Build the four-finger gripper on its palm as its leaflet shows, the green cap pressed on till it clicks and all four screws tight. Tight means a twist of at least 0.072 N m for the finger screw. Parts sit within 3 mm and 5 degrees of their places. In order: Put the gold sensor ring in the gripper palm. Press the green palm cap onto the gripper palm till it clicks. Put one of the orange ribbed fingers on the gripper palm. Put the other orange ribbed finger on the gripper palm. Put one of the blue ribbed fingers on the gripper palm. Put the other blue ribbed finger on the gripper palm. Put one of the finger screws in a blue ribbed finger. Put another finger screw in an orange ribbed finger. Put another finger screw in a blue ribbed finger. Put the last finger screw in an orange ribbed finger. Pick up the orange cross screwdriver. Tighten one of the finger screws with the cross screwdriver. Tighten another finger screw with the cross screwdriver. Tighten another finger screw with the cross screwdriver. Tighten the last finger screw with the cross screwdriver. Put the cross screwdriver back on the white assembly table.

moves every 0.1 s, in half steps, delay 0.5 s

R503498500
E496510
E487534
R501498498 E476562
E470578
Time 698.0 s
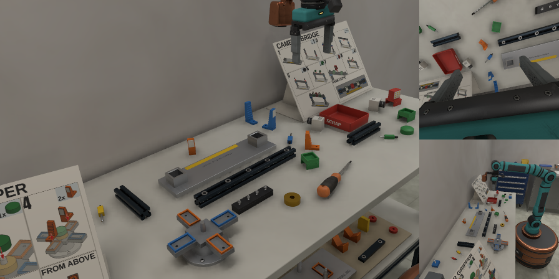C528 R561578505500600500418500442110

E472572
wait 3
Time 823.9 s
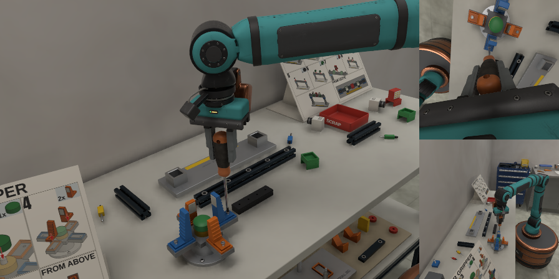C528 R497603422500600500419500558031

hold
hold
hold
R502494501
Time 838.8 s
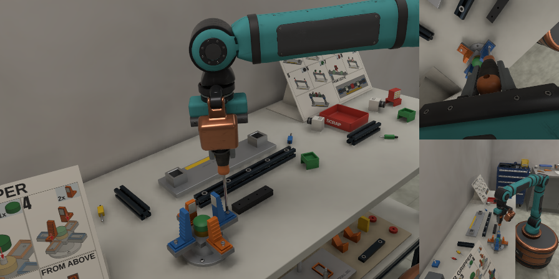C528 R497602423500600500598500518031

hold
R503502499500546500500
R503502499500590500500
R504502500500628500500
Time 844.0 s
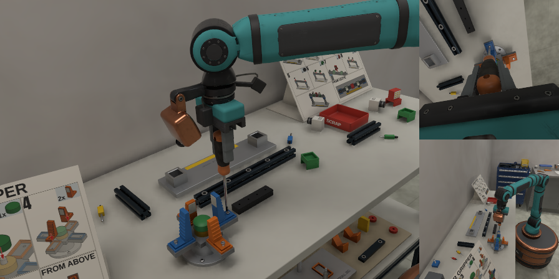C528 R497602423500600500567500426031

R502508500500422500500
R502510499
R503508499
R503504499500494500500
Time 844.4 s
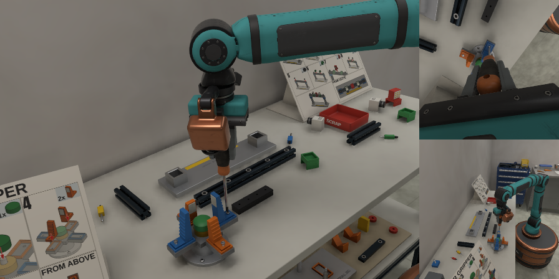C528 R497602423500600500600500498031

hold
hold
hold
R503502499500508500500
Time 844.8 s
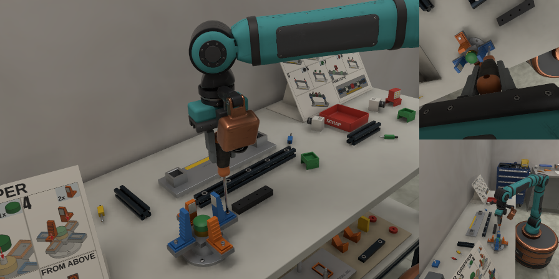C528 R497603423500600500592500540031

R503502499500546500500
R503502499500590500500
R503502499500624500500
R504502499500642500500
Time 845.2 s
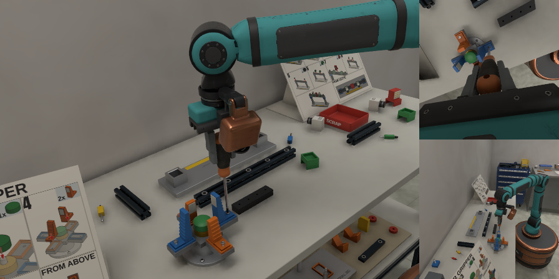C528 R497603423500600500591500542031

R504502498500648500500
R504502500500652502500
R504502499501652502500
R503502498501654502500
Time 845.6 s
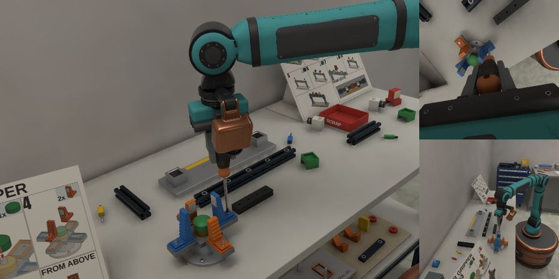C528 R497603423500600500600500508031

R504502499500652500500
R504502498499652502500
R504502497499652502500
R503502497501654502500
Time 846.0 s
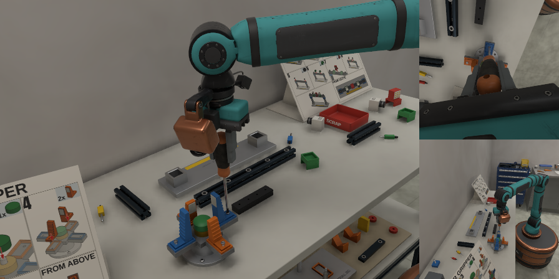C528 R497603423501600500576500435031

R502502496502654500500
R502502498500652500500
R501502497500652500500
R502502499500652500500
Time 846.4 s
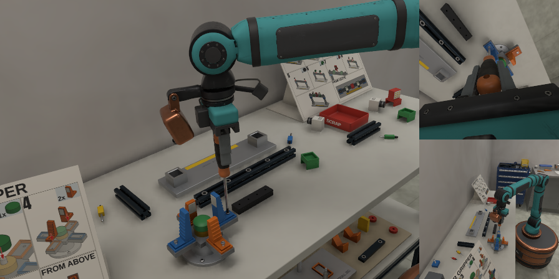C528 R497603423500600500506500400031

R500502497501652501500
R501502498502652501500
R501502498502654501500
R500502498500654500500
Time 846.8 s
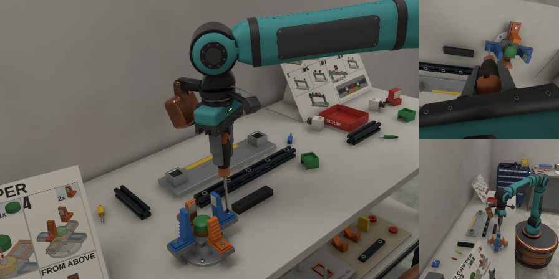C528 R497603422500600500432500427031

R500502500500654500500
R500502500500652500500
R500502500500652500500
R500502500500650500500
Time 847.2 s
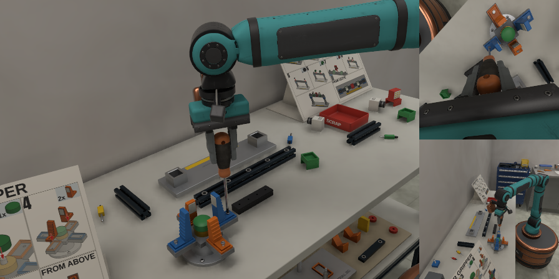C528 R497603422500600500400500499031

R501496501500616500500
R503490499
R503486499500498500500
R504486499500434500500
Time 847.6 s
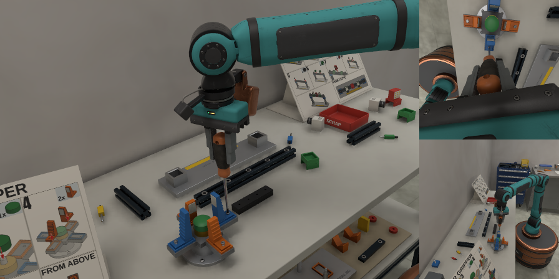C528 R497603422500600500430500572031

R504490499500386500500
R504494500499362502500
R504496498499354502500
R504496498501352501500
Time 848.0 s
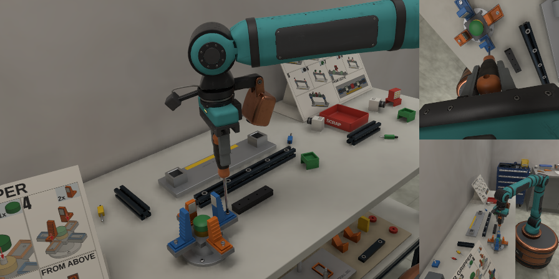C528 R496603422500600500469500595031

R504496499501350502500
R504496500501350502500
R504496499500350500500
R504496500500350500500
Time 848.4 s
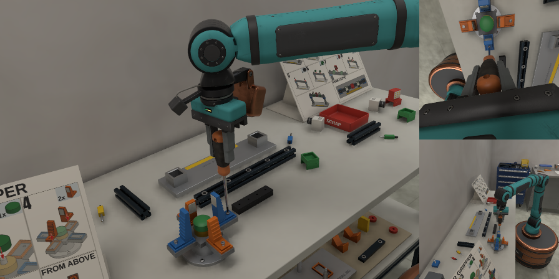C528 R497602422500600500418501557031

R504498501500350500500
R504498502499350502500
R504496501499350502500
R504496501499350501500
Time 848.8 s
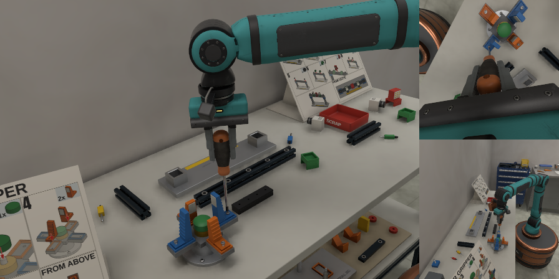C528 R497602422500600500402500481031

R503496501500350500500
R503496501500350500500
R502496502500350500500
R502496502500350500500
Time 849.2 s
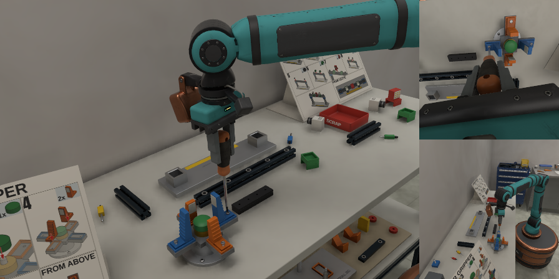C528 R497602422500600500446500416031

R502496500500350500500
R502498501500350500500
R503498500500350500500
R500496500500350500500
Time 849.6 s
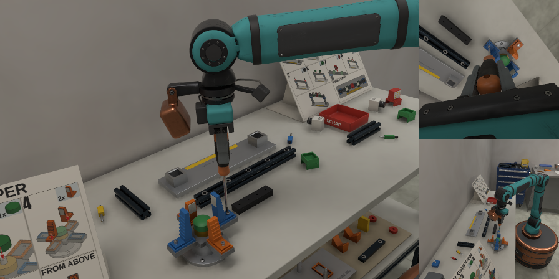C528 R497602422500600500524500403031

R500496500500350500500
R500496500500350500500
R502502500500378498500
R502508498500420500500
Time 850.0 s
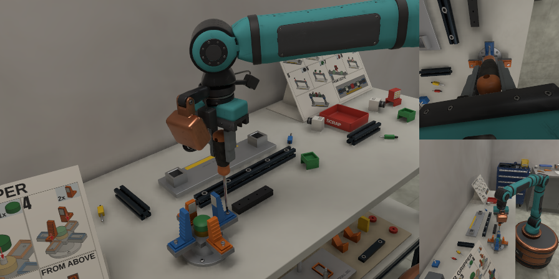C528 R497602423500600500586500450031

R502512499
hold
hold
hold
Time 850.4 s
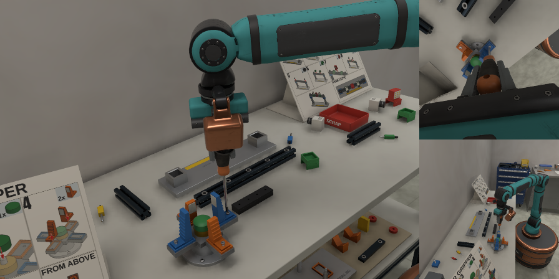C528 R497602423500600500597500525031

hold
R503502499500534500500
R503502499500568500500
R503502499500598500500
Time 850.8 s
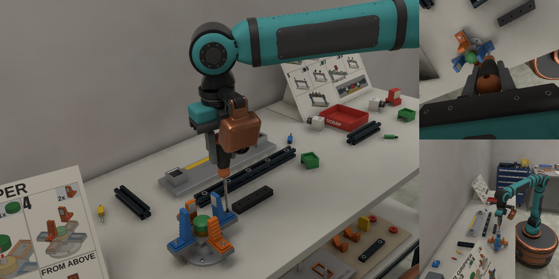C528 R497603423500600500591500541031

R504502501500610500500
R504502501500614500500
R504502500500614500500
R504502499500614500500
R504502499500616500500
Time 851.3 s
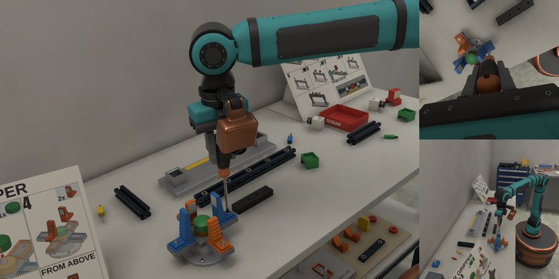C528 R497603423500600500597500524031

R504502498501616502500
R504502499501616502500
R504502499501616501500
R504502498499616502500
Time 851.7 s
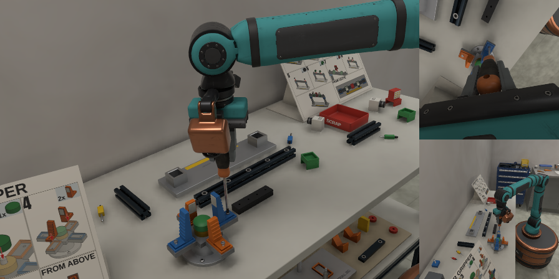C528 R497603423501600500594500465031

R504502498499616502500
R503502497500616500500
R503502497500616500500
R502496500500484500500
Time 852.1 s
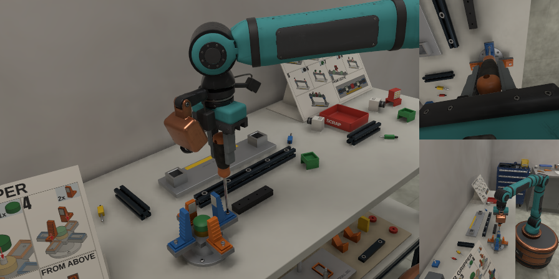C528 R497603423501600500557500418031

hold
hold
hold
hold
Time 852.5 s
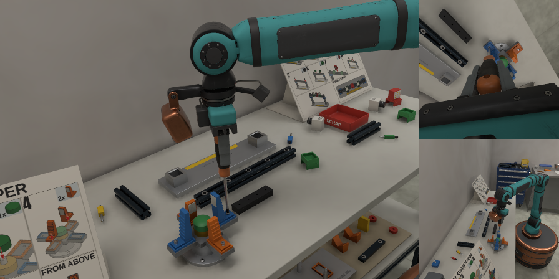C528 R497603423500600500500500400031

hold
hold
R504492499
R504486499
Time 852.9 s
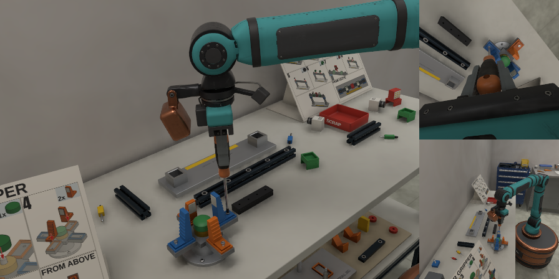C528 R497603423501600500510500400031

R504478499500498500500
R502470502500492500500
R490458515500466502500
R478458527500436502500
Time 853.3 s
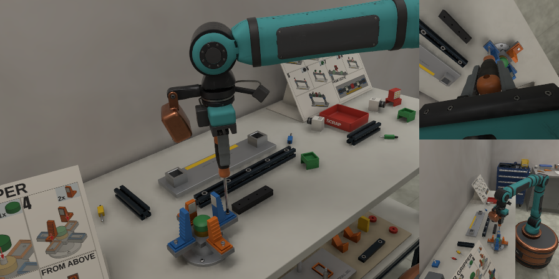C528 R497603423500600500514500401031

R467472536500402500500
R464482540500378500500
R464488537500362500500
R463492531502354501500
R459496522501350501500
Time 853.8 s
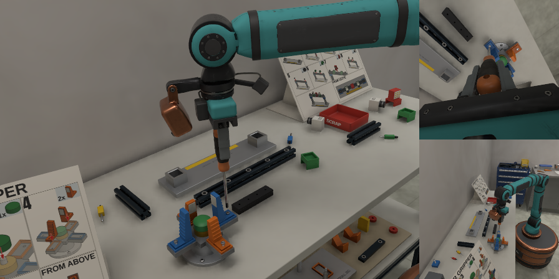C528 R496598424500600500528500404031

R456496511501348502500
R455498502500348500500
R455498491500346500500
R456500482500346500500
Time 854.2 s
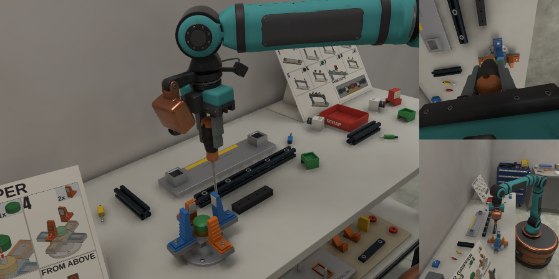C528 R490597430500600500582500443031

R454500474500342500500
R456506472502352501500
R456516473502368501500
R466520477500400500500
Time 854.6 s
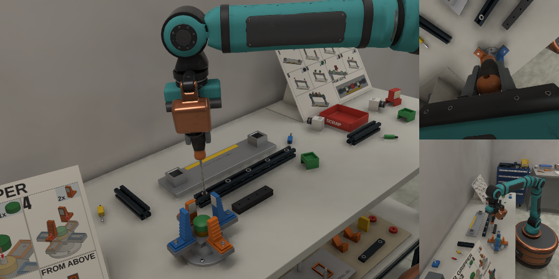C528 R483596431499600500598501521031

R479514485500438500500
hold
hold
hold
